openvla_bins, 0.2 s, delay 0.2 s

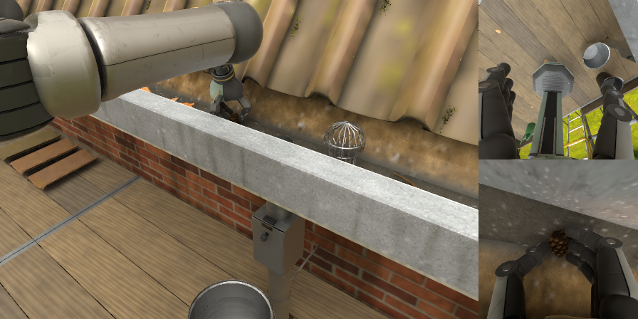R -16 -127 1087, 16 60 78, -95 -12 29, 25, tips 0 -21 145, 23 18 146, 0 21 147, -23 18 146. L -495 -216 834, 5 82 56, 99 -10 5, 126, tips 0 76 145, 23 -74 147, 0 -74 147, -23 -74 147. Camera 1352, -6 -82 -57

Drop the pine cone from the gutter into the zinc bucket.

126 126 125 128 128 128 19 128 128 128 128 128 128 128 128 128 128 128 128 128 128 128 128 128 128 255 128 128 128 128 128 128 128 128 128 128 128 128
